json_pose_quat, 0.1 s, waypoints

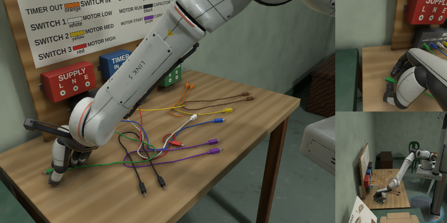R 525 685 -1, 11 47 -88, 97 -23 0, 10, tips 24 44 154, 25 90 157, 9 61 105, -14 57 94, -31 55 84. Base. Camera -145 654 497, 79 -37 -48, -44 -90 -4
{"arm": {"position": [0.525, 0.685, -0.001], "rotation": [0.153, -0.760, -0.601, -0.195], "gripper": 0.010, "thumb": [0.024, 0.044, 0.154], "index": [0.025, 0.090, 0.157], "middle": [0.009, 0.061, 0.105], "ring": [-0.014, 0.057, 0.094], "little": [-0.031, 0.055, 0.084]}, "base": [0.000, 0.000, 0.000]}

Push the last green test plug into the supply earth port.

{"arm": {"position": [0.526, 0.685, -0.002], "gripper": 0.003, "thumb": [0.024, 0.048, 0.154], "index": [0.025, 0.084, 0.157], "middle": [0.009, 0.062, 0.105], "little": [-0.030, 0.055, 0.084]}}
